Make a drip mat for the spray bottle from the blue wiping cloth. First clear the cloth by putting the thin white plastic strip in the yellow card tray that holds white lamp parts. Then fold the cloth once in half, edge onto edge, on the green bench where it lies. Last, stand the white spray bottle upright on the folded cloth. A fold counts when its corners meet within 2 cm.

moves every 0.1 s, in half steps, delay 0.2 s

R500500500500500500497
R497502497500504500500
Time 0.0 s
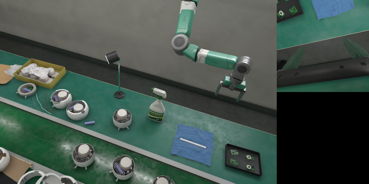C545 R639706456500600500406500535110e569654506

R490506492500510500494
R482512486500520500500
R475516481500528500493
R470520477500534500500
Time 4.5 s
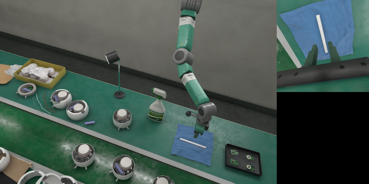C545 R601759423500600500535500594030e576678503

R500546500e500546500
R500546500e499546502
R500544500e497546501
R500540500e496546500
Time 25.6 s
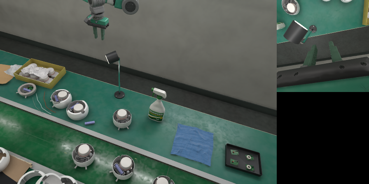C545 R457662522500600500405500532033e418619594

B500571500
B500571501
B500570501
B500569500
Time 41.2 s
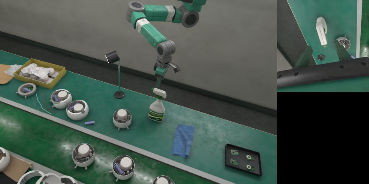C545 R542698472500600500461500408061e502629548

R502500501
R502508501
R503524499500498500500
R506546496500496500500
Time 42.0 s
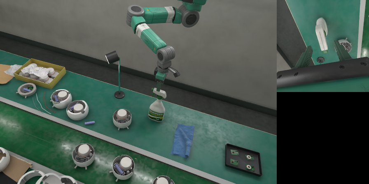C545 R543710471500600500464500407053e502636546

R503548499
R500534500
hold
hold
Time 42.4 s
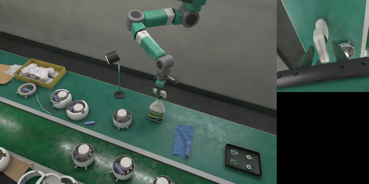C545 R544721471500600500464500407050e502642544

hold
R500500500500500500460
R500500500500500500460
R500500500500500500460
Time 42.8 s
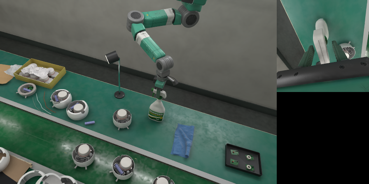C545 R544721471500600500464500407045e502642545

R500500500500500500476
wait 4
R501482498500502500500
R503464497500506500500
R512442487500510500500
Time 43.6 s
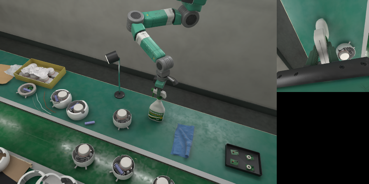C545 R544721471500600500464500407024e502642545

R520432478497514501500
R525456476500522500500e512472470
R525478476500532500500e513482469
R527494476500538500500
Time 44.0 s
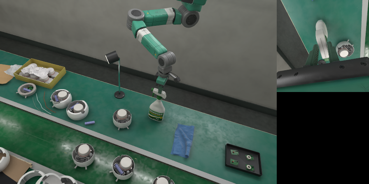C545 R546710468500600499457499410025e504636541

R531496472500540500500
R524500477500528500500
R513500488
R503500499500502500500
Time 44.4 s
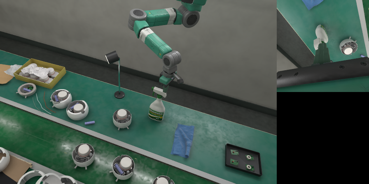C545 R552709463500600500436500423000e506636535

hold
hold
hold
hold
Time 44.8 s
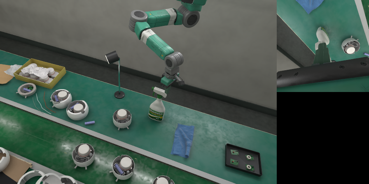C545 R553708463500600500434500425000e506636534

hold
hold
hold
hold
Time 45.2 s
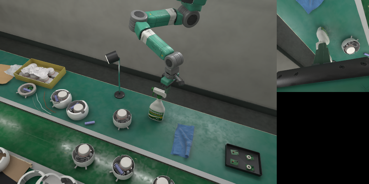C545 R553708463500600500434500425000e506636535

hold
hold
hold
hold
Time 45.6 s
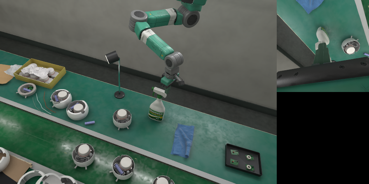C545 R553708463500600500434500425000e506636535

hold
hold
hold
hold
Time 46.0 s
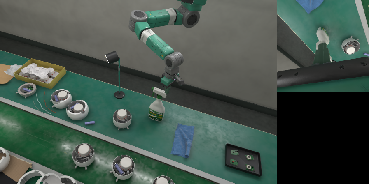C545 R553708463500600500434500425000e506636535

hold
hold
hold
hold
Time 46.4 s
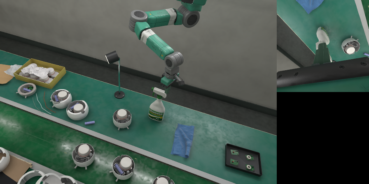C545 R553708463500600500434500425000e506636535

R496492505500494500540
R491486511500486500540
R484480519500476500540
R476480527500468500539
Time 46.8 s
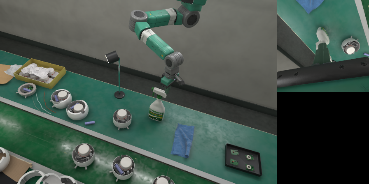C545 R552708463500600500436500424010e506635536

R472484532500464500500
R471492534500466500500
R476496527501472498500
R481498520501480498500e491494527
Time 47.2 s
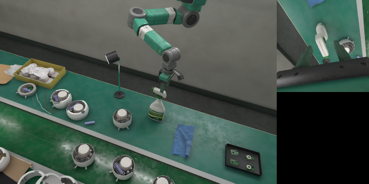C545 R548704469500600500453499411060e503634543

R489500511500490500500
R496500505
hold
hold
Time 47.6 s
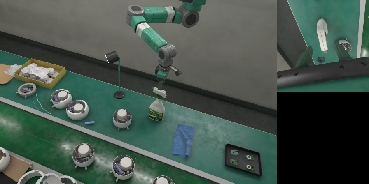C545 R544704472500600500464500407060e502633547

hold
R500512500
R498528499500502500497
R497544501
R497554501500502500495
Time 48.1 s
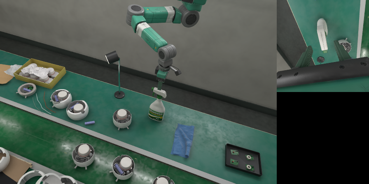C545 R544705472500600500464500407059e502635547

R499556502
R500552500e501522492
R501542498
R500530500
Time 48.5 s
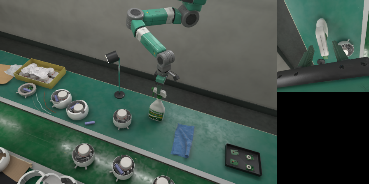C545 R544716472500600500463500407052e502641546

R500516500
hold
hold
R500500500500500500460
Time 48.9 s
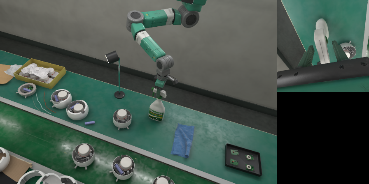C545 R544721472500600500463500407052e502642546

R500500500500500500460
R500500500500500500460
hold
hold
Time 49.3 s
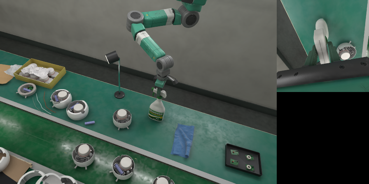C545 R544721472500600500463500407024e502642546

hold
R501482498500502500500
R503464497500506500500
R512444487500510500500
R520432478497514501500
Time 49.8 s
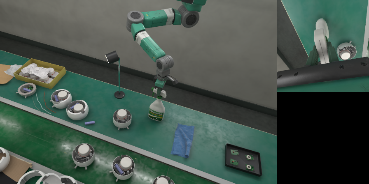C545 R544719472500600501462501407024e502641545

R524444473498522499500e511470474
R524466473498532499500
R526486474500538500500
R530490469499538502500
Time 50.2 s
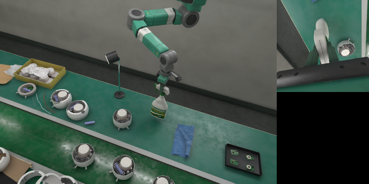C545 R548709469501600501451501413024e504637541

R537494461498538499500
R541496458498540499500
R543496457500540500500
R543496457500540500500e531498446
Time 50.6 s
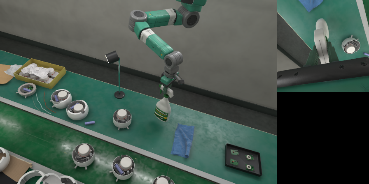C545 R554708462500600500430500429024e508637532

R546496456499538497500e528498451
R543496457498540499500
R544494455500540500500
R543496457500538500500
